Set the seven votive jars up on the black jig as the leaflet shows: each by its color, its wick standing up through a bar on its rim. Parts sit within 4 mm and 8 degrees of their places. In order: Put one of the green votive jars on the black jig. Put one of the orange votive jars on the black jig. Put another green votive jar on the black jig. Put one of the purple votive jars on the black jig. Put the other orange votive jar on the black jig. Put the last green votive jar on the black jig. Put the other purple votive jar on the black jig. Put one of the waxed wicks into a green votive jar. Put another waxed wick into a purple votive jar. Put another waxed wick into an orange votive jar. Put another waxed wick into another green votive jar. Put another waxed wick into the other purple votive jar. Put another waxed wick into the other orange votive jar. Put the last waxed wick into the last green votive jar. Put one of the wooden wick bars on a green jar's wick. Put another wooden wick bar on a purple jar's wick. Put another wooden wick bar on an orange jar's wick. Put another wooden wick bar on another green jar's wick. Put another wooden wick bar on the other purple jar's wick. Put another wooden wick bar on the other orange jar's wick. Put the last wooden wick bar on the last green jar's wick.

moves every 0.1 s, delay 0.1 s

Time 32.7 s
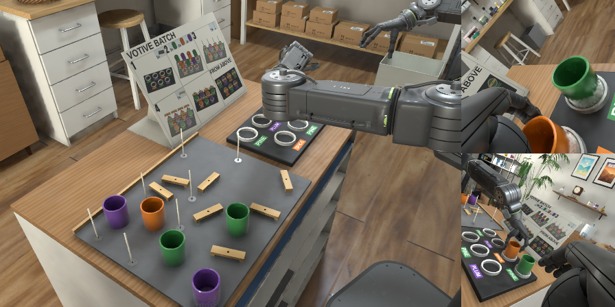C538 R619622542466590472406466505080t513490603i518589604m503590605r489590602l476588586e715589510 L537653519500600500546500411045t511492604i520434605m506434605r491464547l482465543e528599425

L500500498t501492500i500504500m500504500
L500501498500500499500t500500499i500501500m500501500
Lt500501500i500499500m500499500
Lt500501500i500498500m500498500
L500500499t500502500i500498500m500498500
L500499499t500503500i500497500m500497500
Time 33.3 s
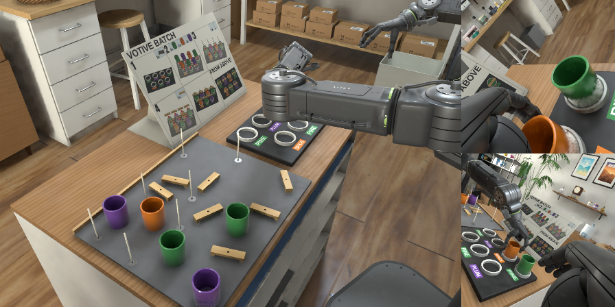C538 R619622542466590472406466505080t513490603i518589604m503590605r489590602l476588586e715589510 L537653519500600500546500411049t511494604i520432606m506432606r491464547l482465543e528599425

L500493499t501507500i500490500m500491500r500500502l500500501
L500487499t501508500i500488500m500489500r500501503l500502505
L499477498t501505500r500502506l500501503
L499470496r500500504e496484498
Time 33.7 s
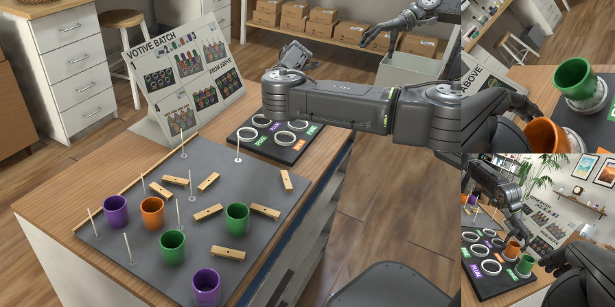C538 R619622542466590471406466505080t513490603i518589604m503590605r489590602l476588586e715589510 L537651519500600500546500411065t512501604i520423606m506424606r491465549l481466545e528598425

L497471487500501500500r500500503l501500501e491483490
L494476475500502500500
L489484458500503500500r500500502l500500501
L485489445500503500500l500500501
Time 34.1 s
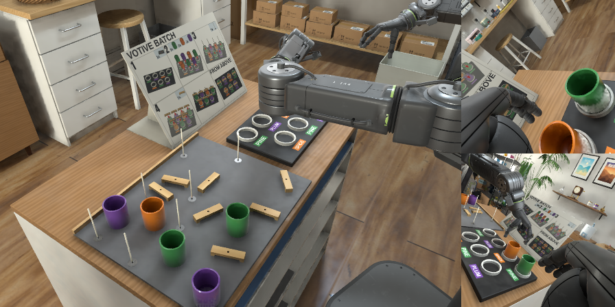C538 R619622542466590471406466505080t513490603i518589604m503590605r489590602l476588586e715589510 L537642516500600500545500411070t512503604i520419606m506420606r491466553l482467547e525593422

L483492435500504500500l500500501
L482494431500504500500l501500501
L483496429499504499500r500501501l501500501
L483497429499504499500e489492428
